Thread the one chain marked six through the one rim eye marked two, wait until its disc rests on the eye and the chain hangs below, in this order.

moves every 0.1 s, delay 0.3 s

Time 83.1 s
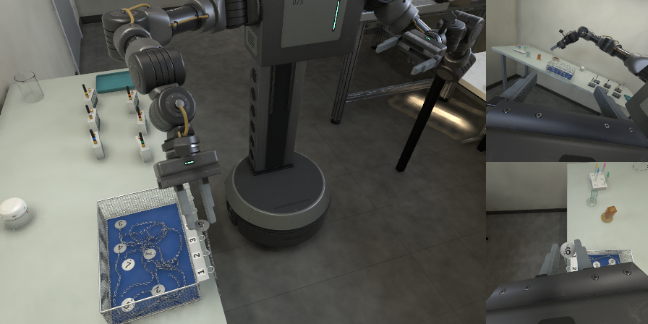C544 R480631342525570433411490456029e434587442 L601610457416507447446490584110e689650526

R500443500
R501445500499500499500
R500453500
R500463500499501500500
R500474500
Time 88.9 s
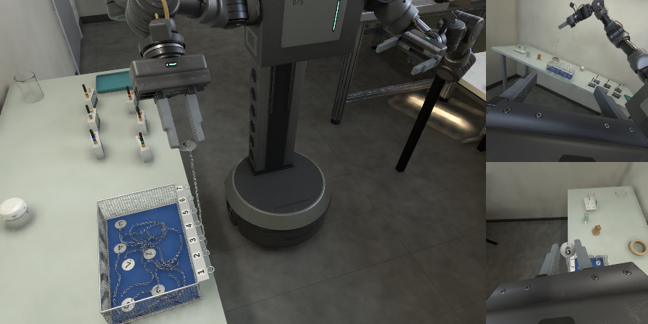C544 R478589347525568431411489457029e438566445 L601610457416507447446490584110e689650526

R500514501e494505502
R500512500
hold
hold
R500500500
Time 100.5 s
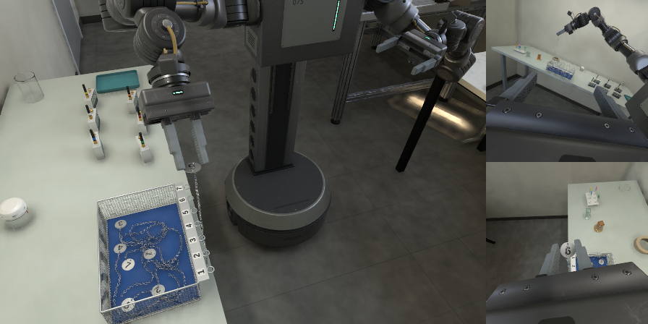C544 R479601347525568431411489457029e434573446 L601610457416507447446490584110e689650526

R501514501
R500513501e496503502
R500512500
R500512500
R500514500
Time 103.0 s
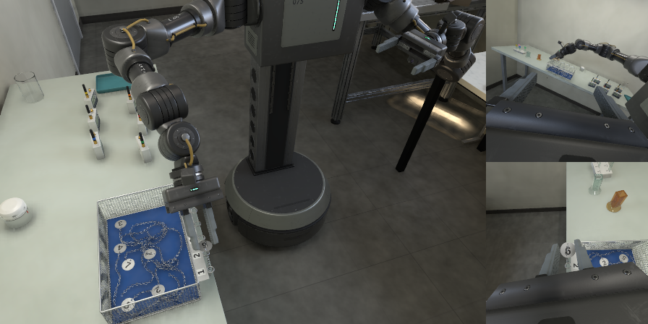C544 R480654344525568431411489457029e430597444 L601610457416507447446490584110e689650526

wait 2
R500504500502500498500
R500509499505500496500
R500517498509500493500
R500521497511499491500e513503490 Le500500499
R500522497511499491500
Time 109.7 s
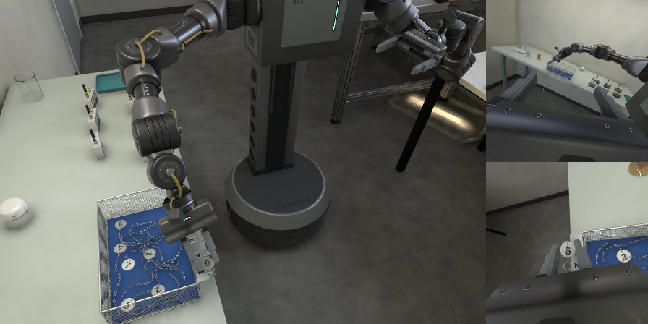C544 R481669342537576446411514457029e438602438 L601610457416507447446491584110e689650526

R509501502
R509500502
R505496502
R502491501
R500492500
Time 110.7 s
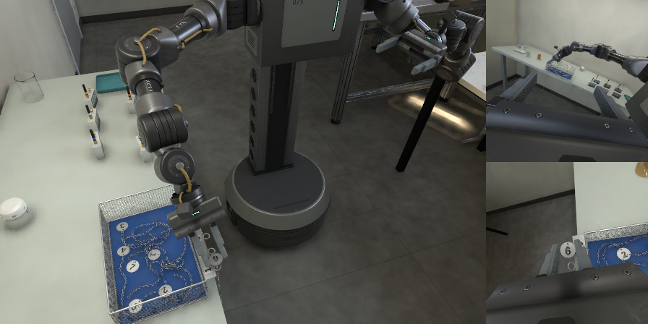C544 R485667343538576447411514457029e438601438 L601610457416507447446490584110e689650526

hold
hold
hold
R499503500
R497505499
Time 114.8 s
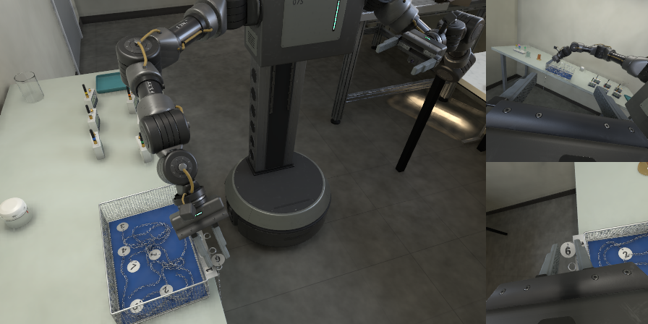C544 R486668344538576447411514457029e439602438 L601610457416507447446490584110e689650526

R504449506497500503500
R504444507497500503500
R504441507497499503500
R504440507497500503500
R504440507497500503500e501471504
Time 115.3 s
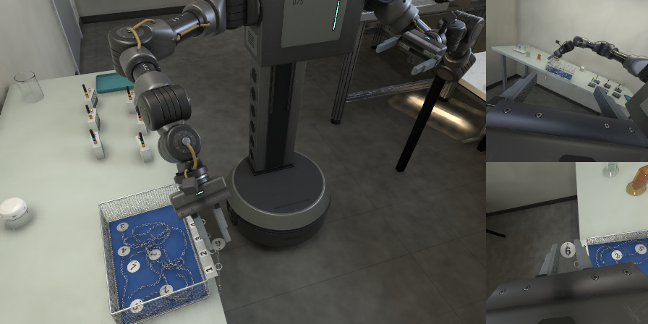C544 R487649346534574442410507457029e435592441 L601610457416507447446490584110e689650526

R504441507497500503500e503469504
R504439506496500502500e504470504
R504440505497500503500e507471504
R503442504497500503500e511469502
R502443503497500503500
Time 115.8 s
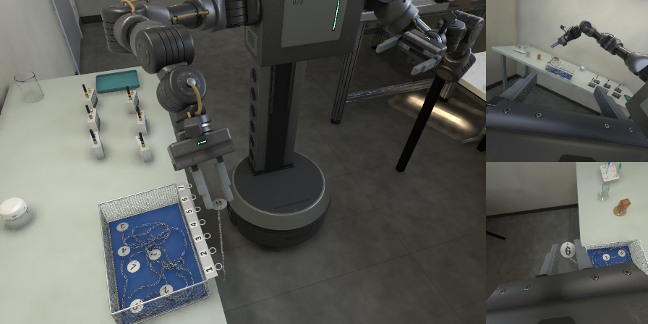C544 R489623349531572438410501456029e434581442 L601610457416507447446490584110e689650526

R501448502496500503500
R500455501496500503500
R500465500496500503500
R500475499497500502500
R500487499498500502500
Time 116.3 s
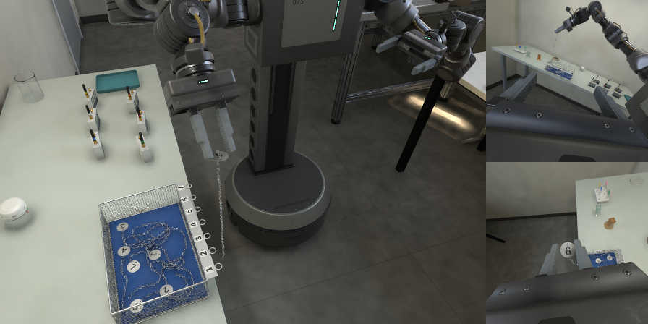C544 R490595351528570434410495456029e439567444 L601610457416507447446490584110e689650526

R500494500
hold
R500500500
hold
hold
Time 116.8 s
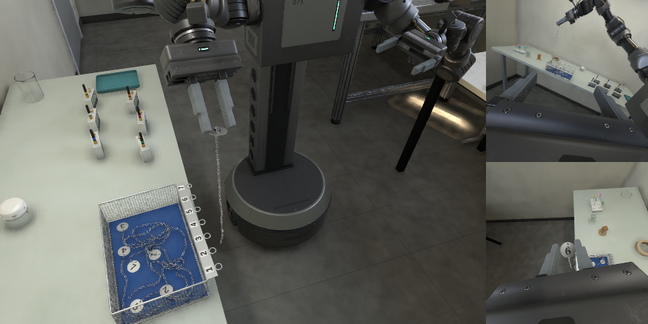C544 R490584351526568431411489456029e442561445 L601610457416507447446490584110e689650526

hold
hold
hold
hold
hold
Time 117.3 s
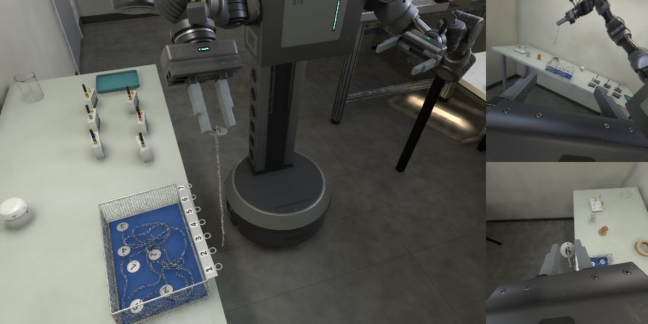C544 R490584351526568431411489456029e442561444 L601610457416507447446490584110e689650526

hold
hold
hold
hold
hold
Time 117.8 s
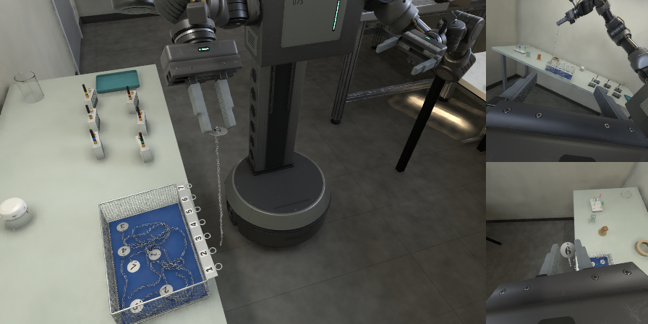C544 R490584351526568431411489456029e442561444 L601610457416507447446490584110e689650526

hold
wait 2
R499500500
R498500500
R496500500
R495500500
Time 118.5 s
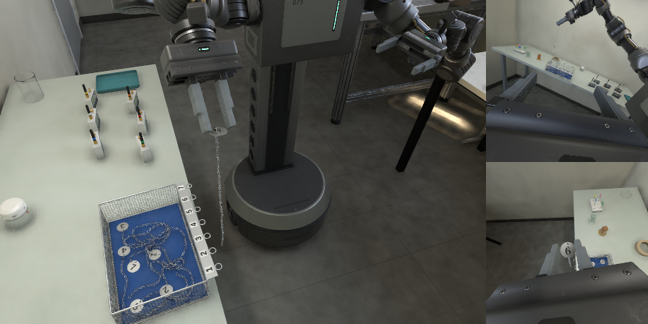C544 R490584351526568431411489456029e442561444 L601610457416507447446490584110e689650526

R494500499
R494500499
R495500499
R495501500
R495501500
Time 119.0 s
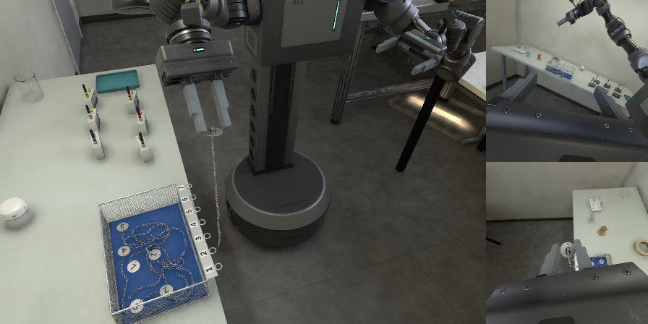C544 R488585350526568431411489456029e441562445 L601610457416507447446490584110e689650526

R495501500
R495500499
hold
R498500500
hold
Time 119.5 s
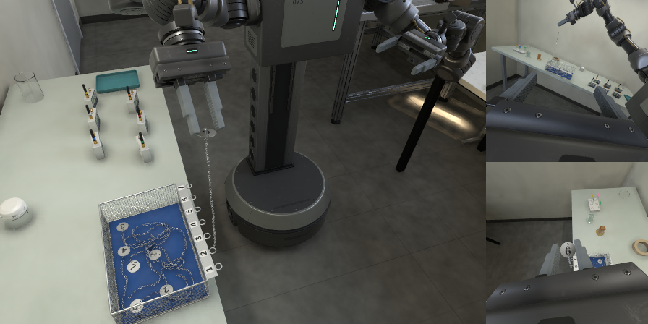C544 R485585350526568431411489456029e440562445 L601610457416507447446490584110e689650526

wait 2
R500501500
R500502500
R499504500
R499506499
R500507499
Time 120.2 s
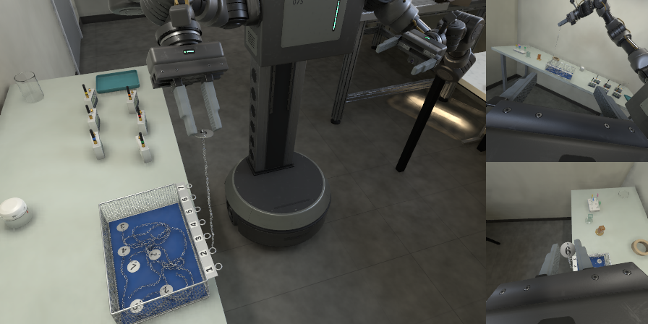C544 R485585350526568431411489456029e440562446 L601610457416507447446490584110e689650526

R500507500
R500508500
R500509500
R500510500
R500512499
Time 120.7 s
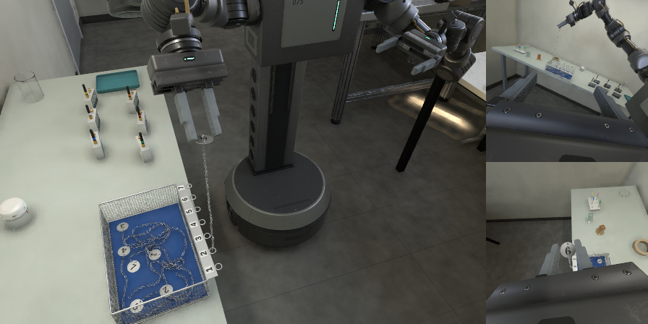C544 R485588349526568431411489456029e439564445 L601610457416507447446490584110e689650526

R500514499
R500517500
R500519500
R499520500
R499521500
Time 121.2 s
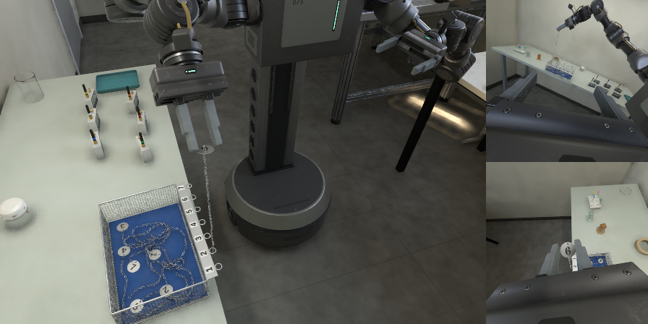C544 R484594349526568431411489456029e436568445 L601610457416507447446490584110e689650526

R500520500
R500519500
R500517500
R500516501
R501516501
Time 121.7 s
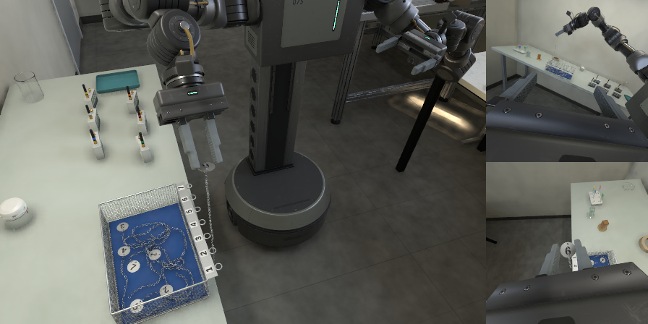C544 R484603349526568431411489456029e434573445 L601610457416507447446490584110e689650526

R500516500
R500515500
R500512500
R500509501
R500505501
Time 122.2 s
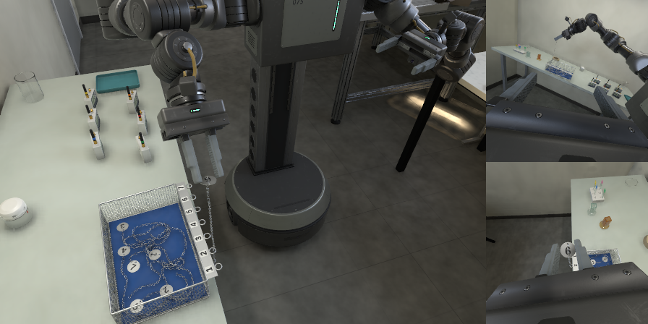C544 R484612349526568431411489456029e432577445 L601610457416507447446490584110e689650526

hold
hold
hold
R499505499500504499500
R498512499500508499500
R498520499500513499500e502503498
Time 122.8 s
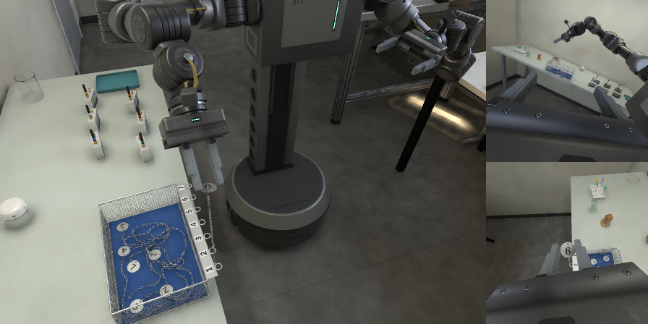C544 R484615349526568431411489456029e431579446 L601610457416507447446490584110e689650526

R498525499500516499500
R497529499500518499500
R497533500500519499500
R497534500500519499500
R498534500500519499500
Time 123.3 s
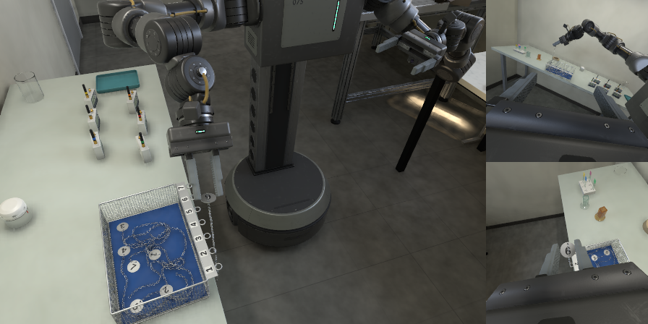C544 R483625349512568427403491476029e433582444 L601610457416507447446490584110e689650526

R498533500500519499500
R498533500500519499500
R497533500500519499500
R497532501499518499500
R497530501499518499500
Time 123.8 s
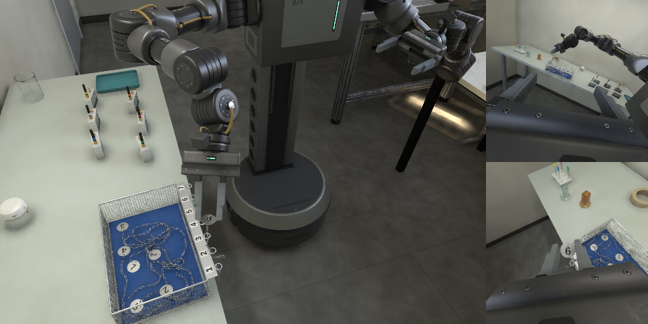C544 R482640349492567427400493505029e439586439 L601610457416507447446490584110e689650526

R498527501500519499500
R498522501500519499500
R498517502500518499500e531506487
R498512502500514499500e526500489
R499507501500510499500
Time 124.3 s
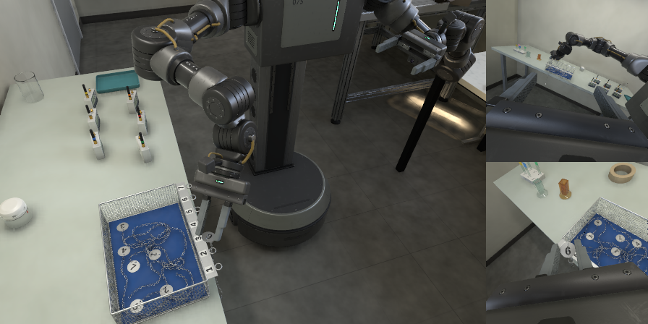C544 R481655349469568433408496538029e454593430 L601610457416507447446490584110e689650526

hold
R500501500500502500500
hold
hold
hold
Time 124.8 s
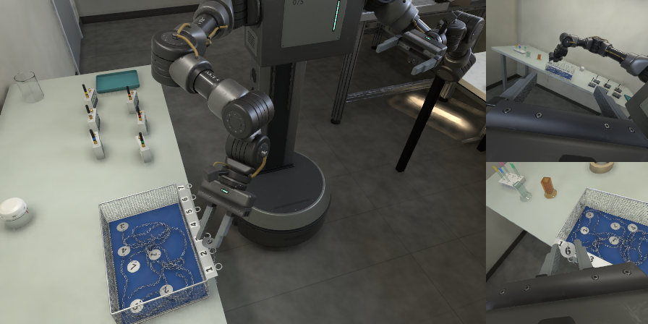C544 R480659349461568438414497552029e461594427 L601610457416507447446490584110e689650526

hold
hold
hold
hold
hold
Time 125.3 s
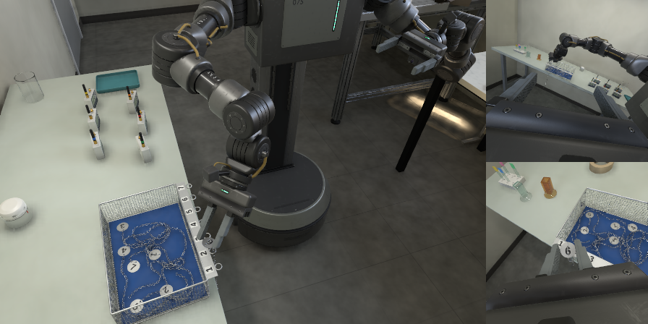C544 R480659349460568438414497552029e462594427 L601610457416507447446490584110e689650526

hold
hold
hold
hold
hold
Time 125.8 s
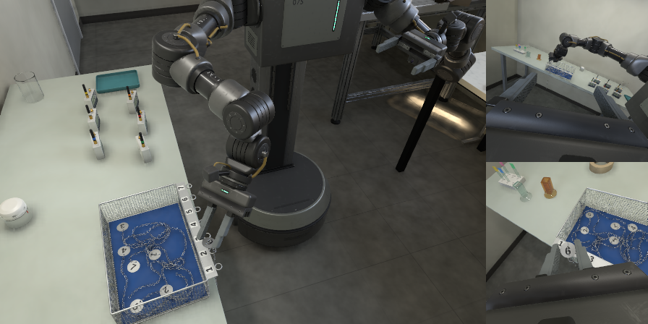C544 R480659349460568438414497552029e462594427 L601610457416507447446490584110e689650526

hold
hold
hold
hold
hold
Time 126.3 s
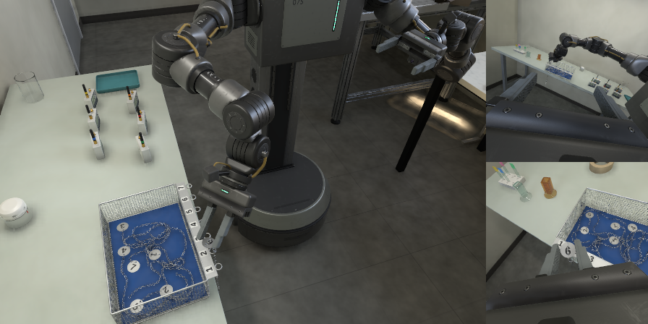C544 R480659349460568438414497552029e462594427 L601610457416507447446490584110e689650526

hold
hold
hold
hold
hold
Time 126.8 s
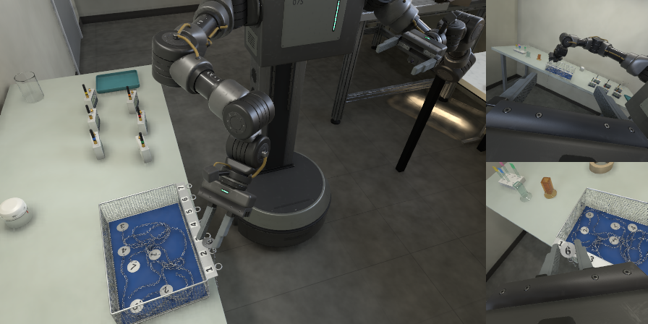C544 R480659349460568438414497552029e462594427 L601610457416507447446490584110e689650526

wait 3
R500504500502500498500
R499508500505500496500
R499513500507500495500
R499515500508500494500
R500517500508500493500
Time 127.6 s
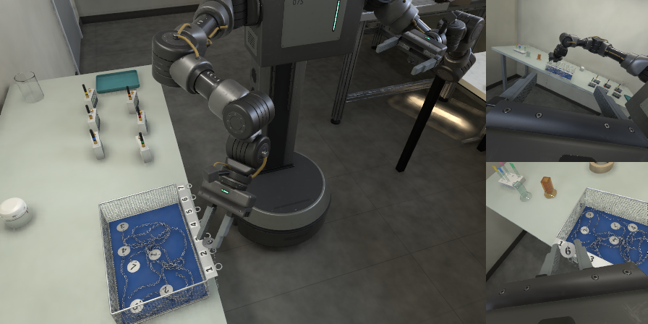C544 R480659349461569439414497552029e462594427 L601610457416507447446490584110e689650526

R500516500508500493500
R500513500
R500509501502500498500
R500506501
R500504500
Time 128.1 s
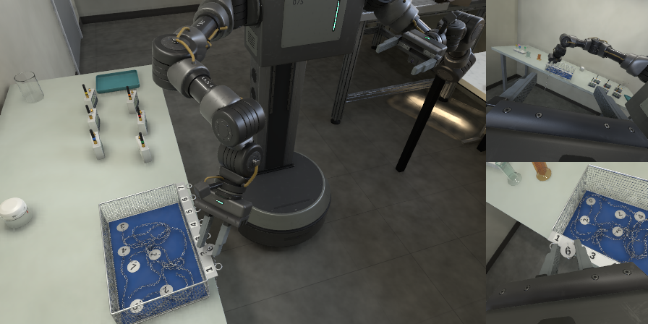C544 R480667349468579448414499552029e461596427 L601610457416507447446490584110e689650526

hold
R500501500
hold
hold
hold
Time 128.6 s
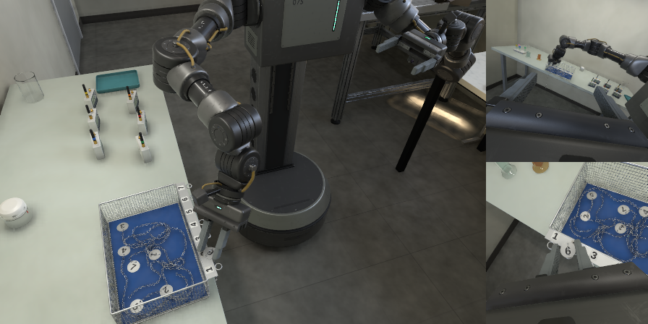C544 R480670349470581450414500552029e461598427 L601610457416507447446490584110e689650526

hold
hold
R500499500500500500517
hold
hold
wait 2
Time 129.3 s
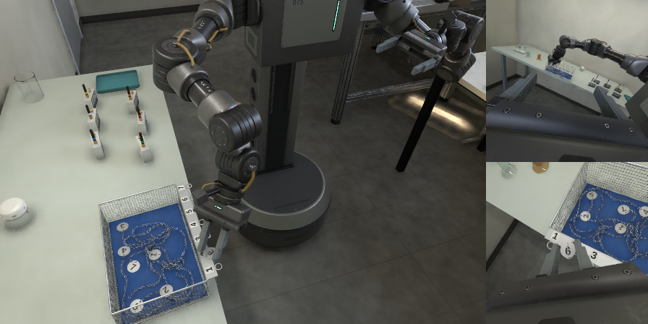C544 R480670349470581450414500552030e461598427 L601610457416507447446490584110e689650526

hold
R500496500
R500489501
R500477503499498500500
R501467509498494501500e484480506
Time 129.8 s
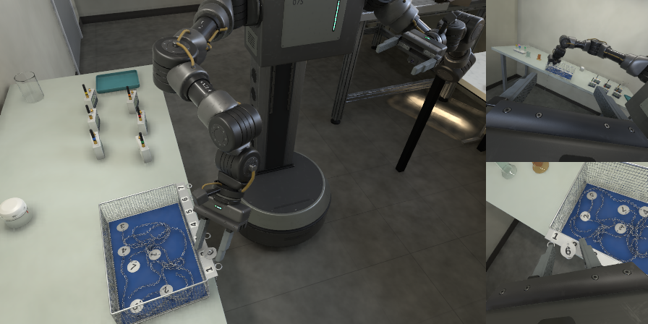C544 R480670349470581450414500552046e461598427 L601610457416507447446490584110e689650526

R501461515496490502500e475473511
R502464521494487503500e469471516
R502469523493485503500e466474519
R503472523493485503500e467479520
R502477519494487502500e473486517
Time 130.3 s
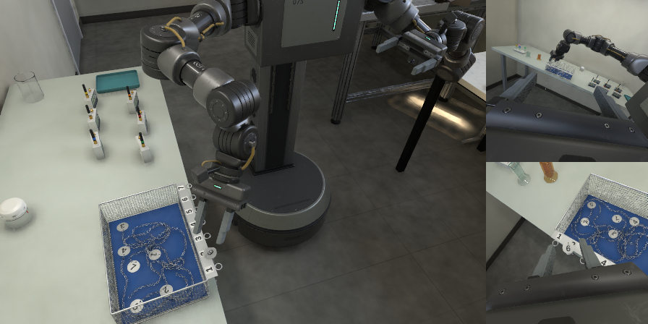C544 R481655354474577442409500541046e453588431 L601610457416507447446490584110e689650526

R502482515496490501500
R501489509498494501500
hold
hold
hold
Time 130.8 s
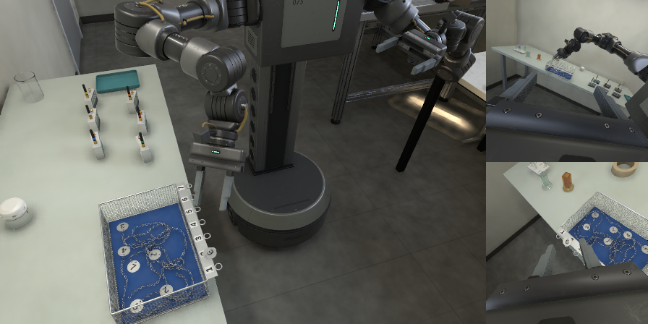C544 R482645362484571432403500523046e442582437 L601610457416507447446490584110e689650526

hold
hold
hold
hold
hold
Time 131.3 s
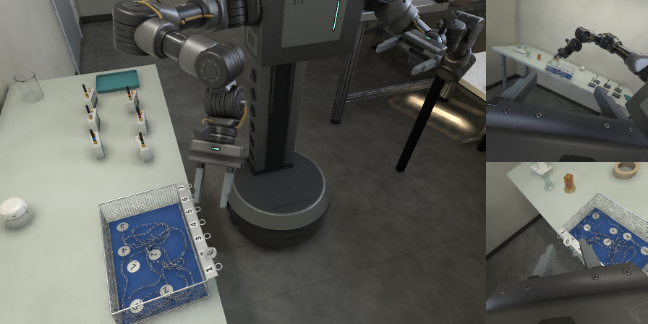C544 R482644363484571431403500522046e441581438 L601610457416507447446490584110e689650526

hold
hold
hold
hold
hold
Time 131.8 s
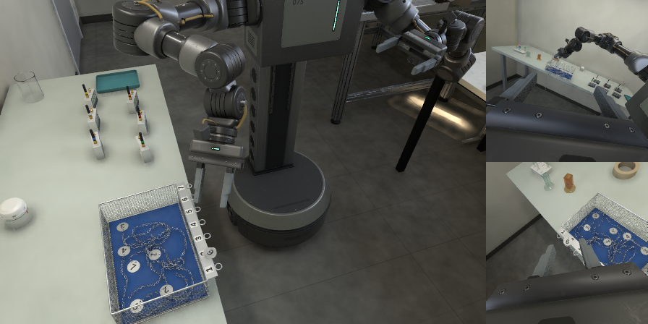C544 R482644363484571431403500522046e441581438 L601610457416507447446490584110e689650526

hold
hold
hold
hold
hold
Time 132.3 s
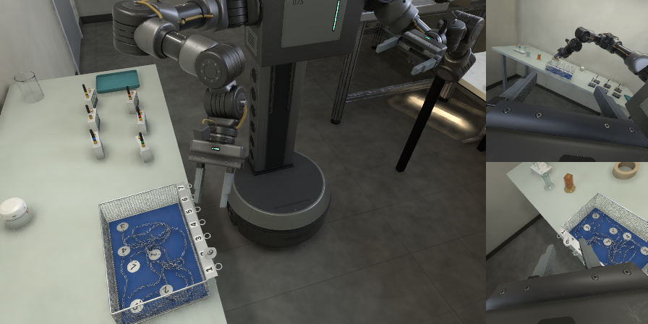C544 R482644363484571431403500522046e441581438 L601610457416507447446490584110e689650526

hold
hold
hold
hold
hold
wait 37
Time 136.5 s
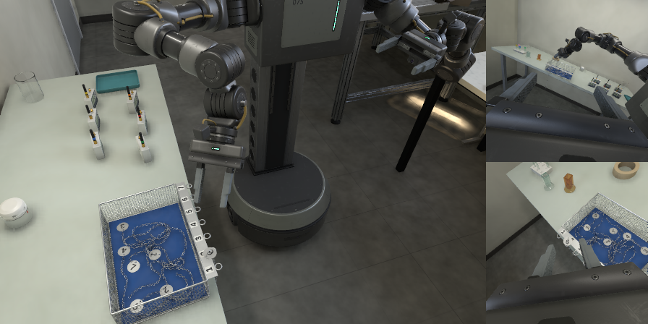C544 R482644363484571431403500522046e441581438 L601610457416507447446490584110e689650526

hold
hold
hold
hold
hold
